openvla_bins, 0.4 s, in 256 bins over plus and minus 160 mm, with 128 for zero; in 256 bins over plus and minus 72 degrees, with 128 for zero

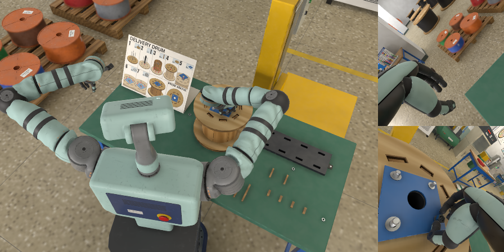R 177 -59 1375, 2 58 82, 93 -30 19, 9, tips 15 24 91, 15 55 91, 6 37 62. L -422 -162 1270, 2 57 82, 83 45 -33, 27, tips 13 -20 104, 18 -59 105, 3 -59 105. Base. Camera 1289, -1 -57 -82

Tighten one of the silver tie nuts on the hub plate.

128 128 128 126 89 73 12 128 131 128 128 124 128 128 128 128 129 128 127 128 128 128 84 128 128 128 128 128 128 128 128 128 128 128 128
